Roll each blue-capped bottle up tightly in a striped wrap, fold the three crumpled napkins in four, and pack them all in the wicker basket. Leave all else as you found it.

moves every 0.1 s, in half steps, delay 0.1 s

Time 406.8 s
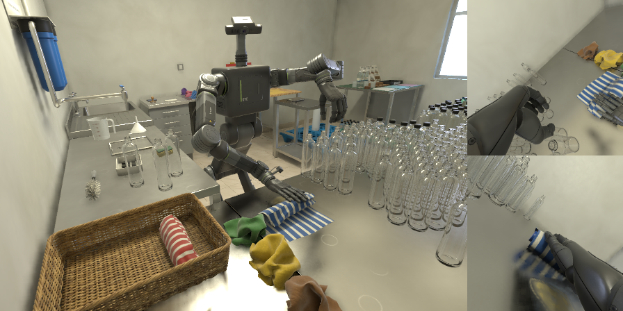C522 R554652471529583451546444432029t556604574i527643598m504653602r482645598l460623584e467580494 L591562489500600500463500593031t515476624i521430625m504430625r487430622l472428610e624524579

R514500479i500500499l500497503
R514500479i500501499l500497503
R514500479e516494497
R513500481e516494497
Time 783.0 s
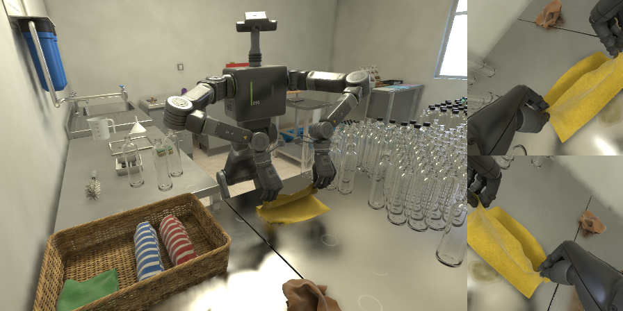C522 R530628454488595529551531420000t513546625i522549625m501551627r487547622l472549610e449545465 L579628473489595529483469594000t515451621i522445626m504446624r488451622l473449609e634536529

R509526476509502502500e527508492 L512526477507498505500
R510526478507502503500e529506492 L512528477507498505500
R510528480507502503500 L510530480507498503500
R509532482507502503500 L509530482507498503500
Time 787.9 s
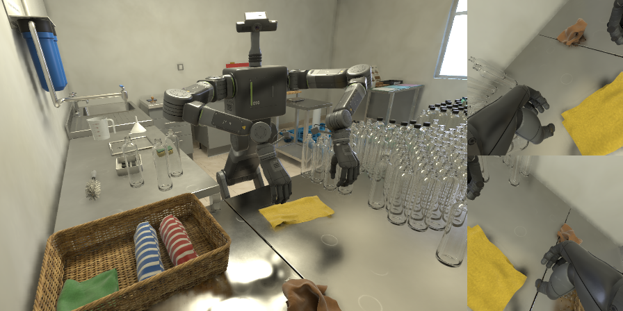C522 R533612433496598518549518415031t515524624i521570625m504570625r487570622l473573610e449538464 L592612455491598516478482596031t515476624i521430625m504430625r488429621l473428610e635529530

hold
hold
R501496504498506500500t500499500r500501500 L499486504498500498500
R501494504498512500500t500498500i500502500m500502500r500502500l500502500 L499470506e501476504
R501494506496518499500 L500450508495500497500
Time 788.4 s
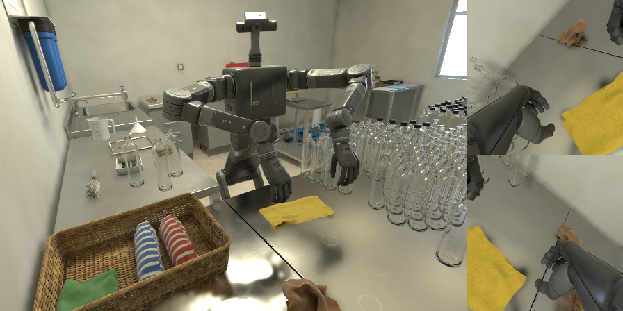C522 R533612433496598517548517414032t515524624i521570625m504570625r487571622l473573610e449538464 L592611455491598516478482596031t515476624i521430625m504430625r488429621l473428610e635528530

R504494507493524497500t500497500i500503500m500503500r500503500l500503500 L500440510495502497500
R506494511491530498500 L498430513493502497500
R509494513492532500500t500496500i500503500m500503500r500503500l500503500 L501424514493502497500
R509494513494534499500 L501422516493502497500e509454523
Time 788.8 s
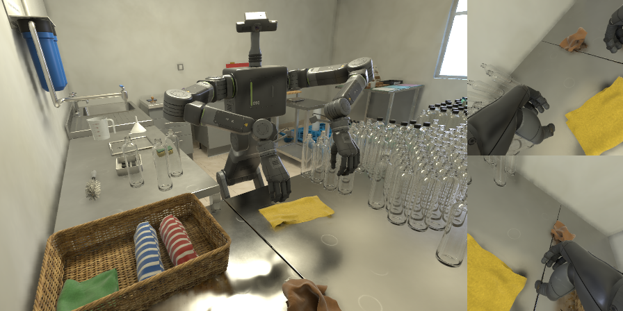C522 R534611433500599514534513407037t515521624i521573625m504573625r487574622l473576610e450538464 L591600457493599512479486597031t515476624i521430625m504430625r488429621l473428610e637521533

R509496513494534499500t500497500i500503500m500503500r500503500l500503500 L504424518495502495500
R511496516494534499500t500497500 L504428518495502495500
R512498518494534501500i500503500m500503500r500503500l500503500 L504434520495502497500
R514498518495534503500t500497500e547502489 L504440522496502499500
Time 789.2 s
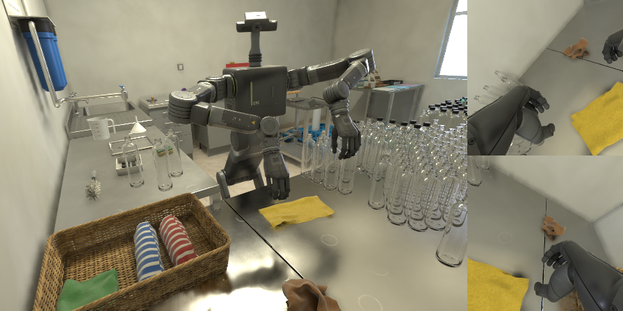C522 R536611436504600509511509401044t515517624i521576625m504576625r487577622l473579610e455540462 L592585459496600508480491598031t515476624i521430625m504430625r488429621l473428610e639513538

R516500517495534505500i500503500m500503500r500503500l500503500 L509442523496502499500
R520504520497536505500t500497500 L513446526496502499500
R523508524496536503500i500502500m500502500r500503500l500503500 L518450531495502497500e516474540
R524514526496536503500t500497500i500502500m500502500 L523452534495502497500e519474545
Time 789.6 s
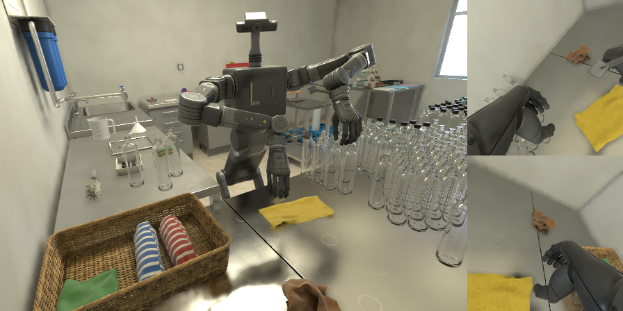C522 R539611439503600505487505401050t515514624i521580625m504580625r487580622l473582610e464541460 L594574463497600505481495598031t515476624i521430625m504430625r488429621l473428610e642508544

R524516528496534503500i500502500m500502500r500502500l500502500 L526454536498504498500
R526520527497534505500t501497500i500503500m500503500r500503500l500502500 L530456539498502498500
R528522529497534505500r500502500 L530460539498502498500
R526522529498534502500t500497500i500503500m500503500r500503500l500502500 L530462537498502498500
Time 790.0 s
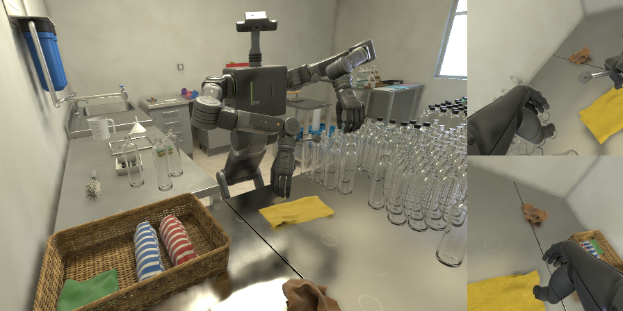C522 R544615444502600502463503407056t515511624i521582625m504582625r487583622l473585610e476545460 L599565470499600502483498598031t515476624i521430625m504430625r488429621l473428610e646504554

R526524527498534502500 L529466535498502498500
R524526526498536502500t500497500i500503500m500503500r500503500l500503500 L527470533
R522528526498536502500l500501500e558528515 L525474532
R519528525498534500500t500497500i500503500m500503500r500502500l500502499 L520476529
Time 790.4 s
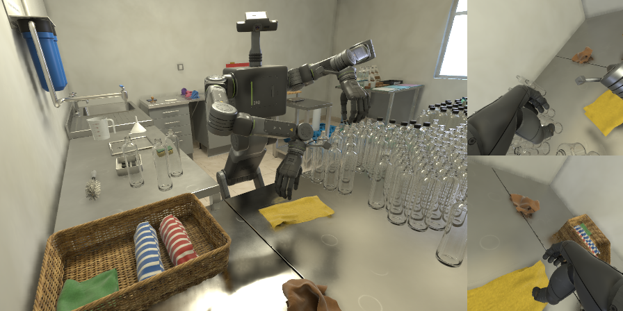C522 R550620449500600501442501419062t515508624i521585625m504585625r487586622l473588609e489552462 L605559477500600500483500599031t515476624i521430625m504430625r488429621l473428610e650503564

R517532523498534502500 L519478525
R517536523498534502500t500498500i500502500m500502500r500502500l500503499 L517480523e506496531
R517540521498536500500 L517482521
R515544522498536500500t500498500i500502500m500502500r500503500l499505498 L515484522
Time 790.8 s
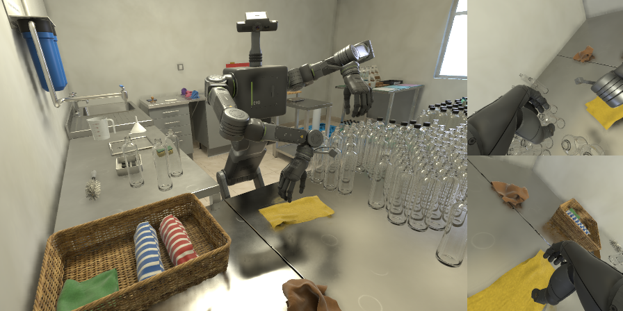C522 R554627453499600500424499435068t515506624i521588625m504588625r487588622l473588610e498558466 L610555482500600500484500599031t515476624i521430625m504430625r488429621l473428610e652504571

R512546520500536500500r500502500l499502499 L512488520500500500500
R512546518500532500500t500497500i500502500m500502500r500502500l499503499 L512490518
R509540516500528500500t500498500l499503499 L509492514
R507532513500522500500t500498500i500502500m500502500r500502500l499504499 L506494511
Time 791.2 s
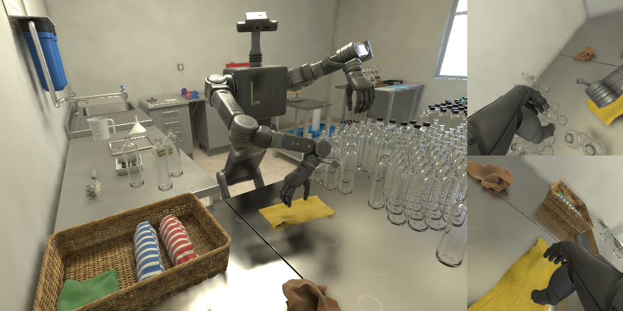C522 R557636457498600500410498456072t515504624i521590625m504590625r487591622l473590609e506566471 L613552486500600500484500599031t515476624i521430625m504430625r488429621l473428610e653504576

R504524509500516500500l500502499 L504496507
R501512506
hold
hold
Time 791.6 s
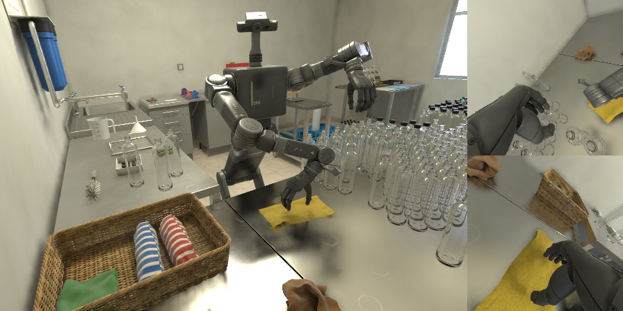C522 R558641459498600500406498467075t515502624i521592625m504592625r487592622l473591608e510570475 L615552487500600500484500599031t515476624i521430625m504430625r488429621l473428610e654505578

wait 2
R498498498
R495498497 L496498501
L494498501
hold
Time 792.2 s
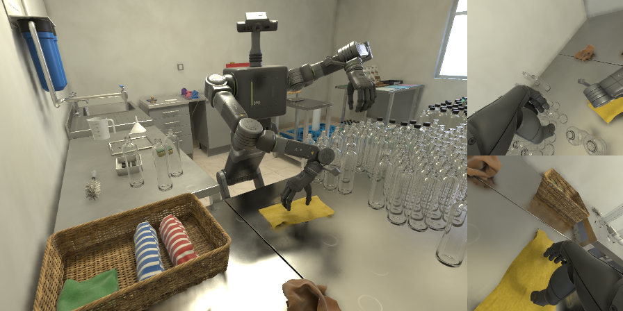C522 R558641459498600500406498466075t515502624i521592625m504592625r487593622l473591609e510570475 L615552487500600500484500599031t515476624i521430625m504430625r488429621l473428610e654505578

hold
hold
R498502500
R498504500
R498508500e504498501
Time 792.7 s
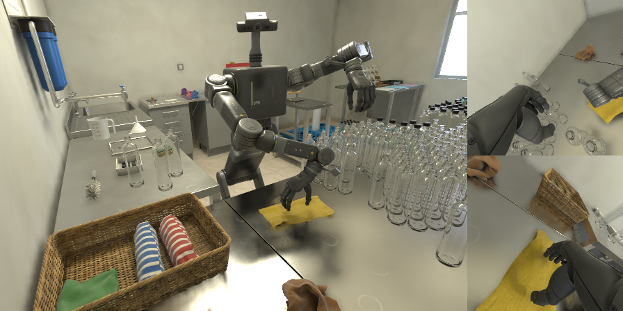C522 R558641459498600500406498466075t515502624i521592625m504592625r487593622l473591609e510570475 L614552487500600500484500599031t515476624i521430625m504430625r488429621l473428610e654505578

R498510500
R496512501
R496514503500502498500
R498512502
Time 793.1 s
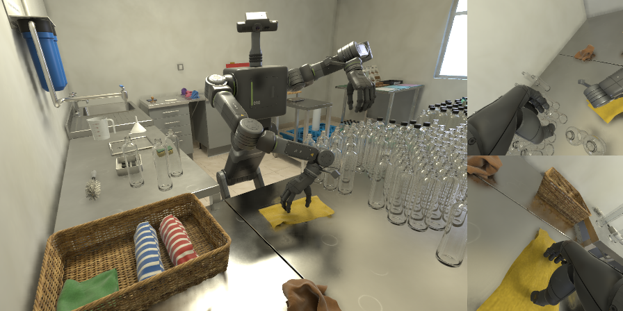C522 R558644459498600500406498466075t515502624i521592625m504592625r487593622l473591609e510570475 L614552487500600500484500599031t515476624i521430625m504430625r488429621l473428610e654505578

R498510500
R498508500
R498506500
hold
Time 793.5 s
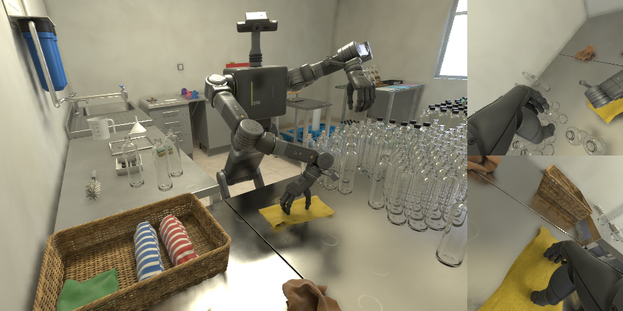C522 R558646459498600499406498467075t515502624i521592625m504592625r487593622l473591609e511572476 L614552487500600500484500599031t515476624i521430625m504430625r488429621l473428610e654505578

hold
Rt500502500i500498500m500498500r500498500l499501500
Rt500504500i500496500m500497500l499499500
Rt501507501m500498501r500493500l500497501
Rt501518500i499492500m500496500r500493500l500496500
Rt502528498i499487500m500493500l500496500
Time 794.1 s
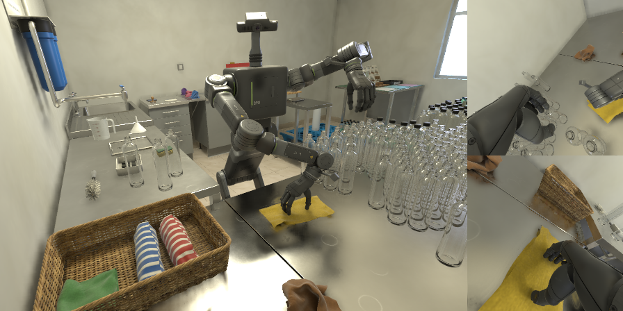C522 R558646459499600500406499467071t515504624i521589625m504590625r487589622l472590609e511572476 L614552487500600500484500599031t515476624i521430625m504430625r488429621l473428610e654505578

R496504501500500500500t502532495i499484499m500490499r500496500l500497500
Ri500486498m500489499r500493500l500493500
Rt500509498i500491499m500491500r500491500l499493500
Rt499496501i500499500m500496500r500495500l500495500
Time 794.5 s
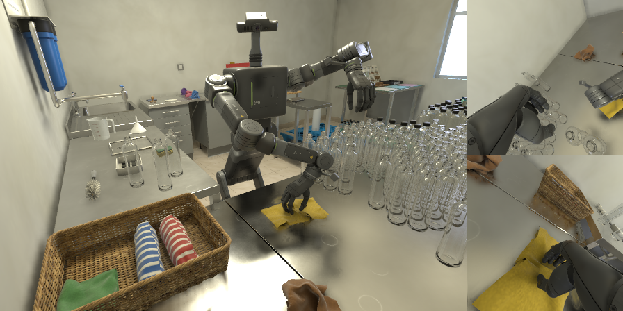C522 R558647459499600500406499467025t517536621i520572624m504580624r487582622l473583609e510572476 L614552487500600500484500599031t515476624i521430625m504430625r488429621l473428610e654505578

R498500502502500498500t499486503i501504501m500499501
Rt499479503i501510501m500504501r500503500l500503500
Rt499481503i501510501
R496502503t499485502i500508501m500504501
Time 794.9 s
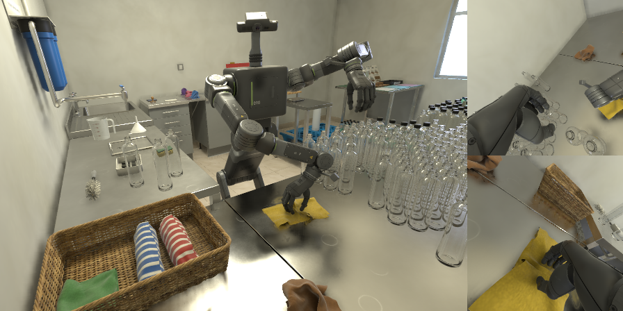C522 R558646459499600500406499467034t516525623i521573625m504576625r487577622l473579609e510572476 L614552487500600500484500599031t515476624i521430625m504430625r488429621l473428610e654505578

Rt500489501i500505501m500503501
Rt500491501
Rt500494500
Rt500499500m500501500r500499500l500499500
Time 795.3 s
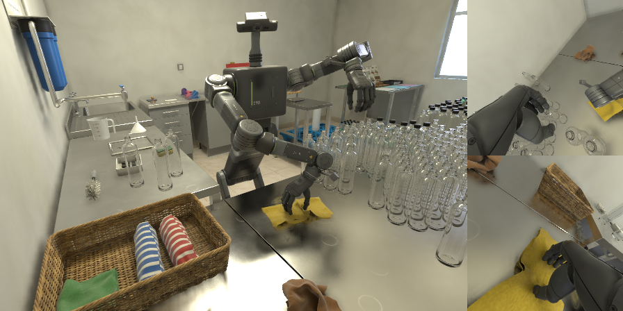C522 R558646459500600500406500467054t515511625i521581626m504579625r487579622l472582609e510572476 L614552487500600500484500599031t515476624i521430625m504430625r488429621l473428610e654505578

Rt501509500i500497500m500498500r500496500l500495500
Rt501518498i500492499m500496499
R496504501t502525496i500488498m500494499
Rm500494499r500496500l500497500
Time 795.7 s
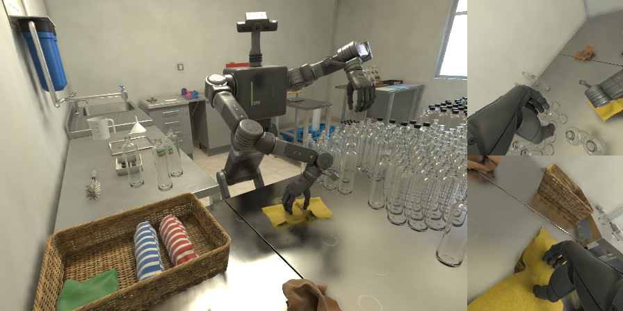C522 R558646459500600500406500467047t515517625i521578626m504578625r487576622l472578609e510572476 L614552487500600500484500599031t515476624i521430625m504430625r488429621l473428610e654505578

Rt501509498i500493499m500494500r500494500l500495500
Rt500500501r500493500l500493500
Rt499496502i500499501m500497501r500494500l500494500
Rt499495502r500496500l500495500
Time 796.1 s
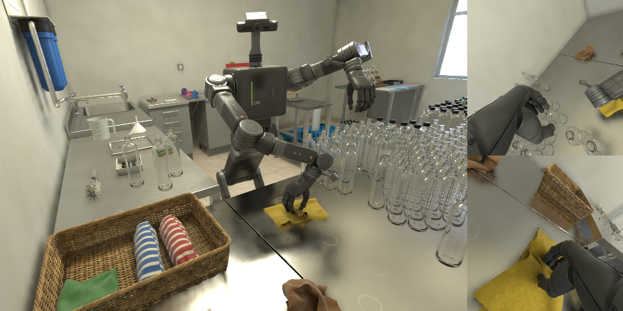C522 R558647459500600500406500467020t516534622i521568624m504570624r487570622l472572609e510572476 L614552487500600500484500599031t515476624i521430625m504430625r488429621l473428610e654505578

Ri500500501m500498501r500496500
Rl500497500
Rr500498500
Rm500499500r500498500l500498500
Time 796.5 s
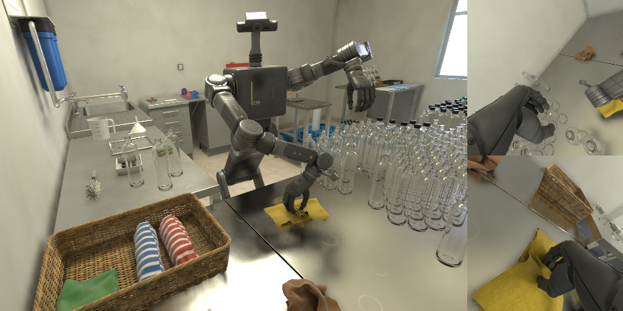C522 R558646459500600500406500467022t516531623i521567625m504568625r487564622l472566609e510572476 L614552487500600500484500599031t515476624i521430625m504430625r488429621l473428610e654505578

Rt499497501
Rl500499500
Rt500496501
Rl500499500
hold
Rt500502500i500498500m500498500
Rt501510498i500494499m500496500
R498502502498498502500t502520493i500489497m500494498r500499500
Rt503525490i499486496m500492498r500498500l500499500
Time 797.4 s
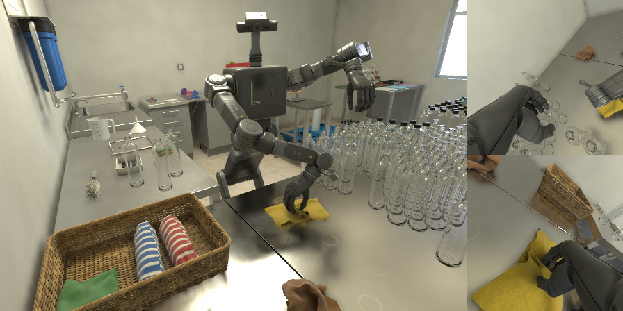C522 R558646459500600500406500467018t516532623i521565625m504565625r487563622l473564609e510572476 L614552487500600500484500599031t515476624i521430625m504430625r488429621l473428610e654505578

R498500502499500504500t502519492i499488497m500493498r500497500l500497500
hold
R498500502498500502500t501514493i500488496m500494498r500497500l500497500
R498500500498500502500t501515493i500487495m500494498r500497500l500497500
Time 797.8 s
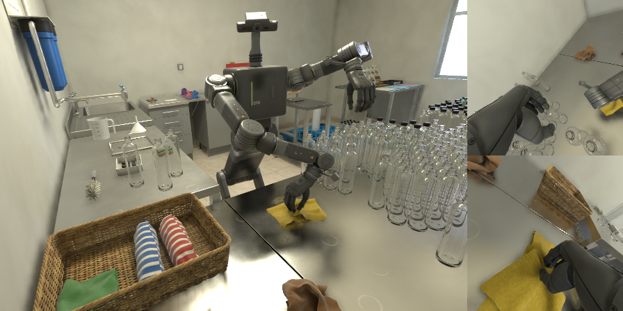C522 R558646459497600499406497467000t517545620i520560624m504560624r487560622l473562609e511572477 L614552487500600500484500599031t515476624i521430625m504430625r488429621l473428610e654505578

Rt501516493m500494498r500497500
Ri500486495m501494498l500498500
Rr500498500
Rt501517492m500493498l500499500
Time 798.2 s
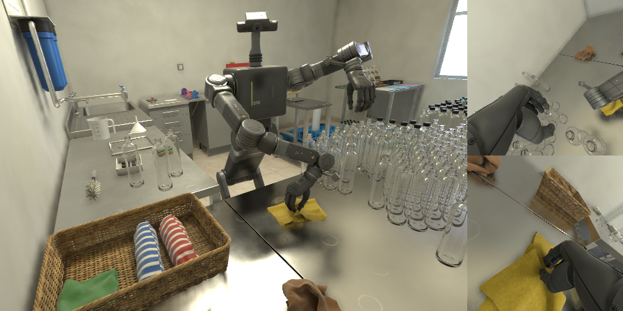C522 R558646459496600498406496467000t517545620i521560624m504559624r487557622l473559609e512572477 L614552487500600500484500599031t515476624i521430625m504430625r488429621l473428610e654505578

Rl500499500
Ri498485495m500492497r500498499l500499500
Rt501518492l500499500
Ri499484494l500499500
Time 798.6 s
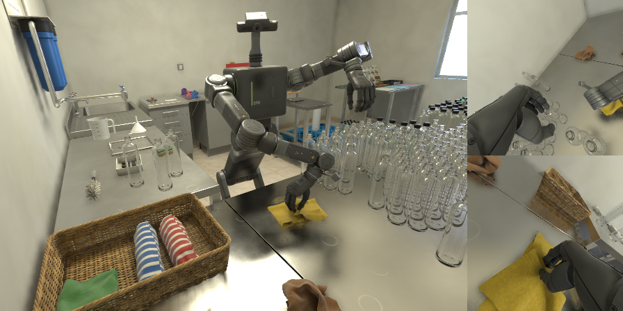C522 R558646459496600498406496467000t517545620i521560625m504558624r487555622l473557609e512572477 L614552487500600500484500599031t515476624i521430625m504430625r488429621l473428610e654505578

Rm501492497r501498500l500498500
Rt501519491i500483494
Ri499483494
R496498501
R496490501502500498500t501520490i498483493m500491496l500499500
